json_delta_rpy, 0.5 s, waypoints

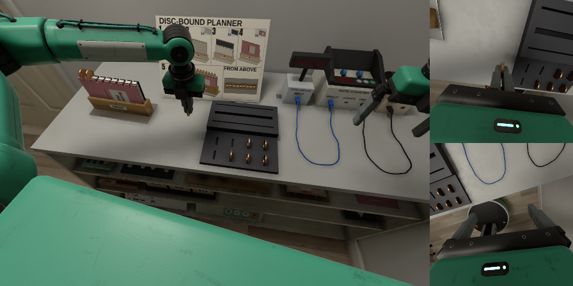R 486 -272 1012, 0 0 -100, 0 -100 0, 110. L 532 223 885, 0 0 -100, 11 -99 0, 4. Base. Camera 125 19 1327, 55 16 -82, 27 -96 0

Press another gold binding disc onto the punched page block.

{"right": {"position": {"x": -0.1, "y": 0.4, "z": -0.2}}, "left": {"position": {"x": 17.7, "y": 177.7, "z": 67.8}, "rotation": {"roll": 0.2, "pitch": 0.1, "yaw": -1.0}, "grip": 0.00}, "base": {"forward": -0.1, "left": 0.0, "turn_left": 0.0}}
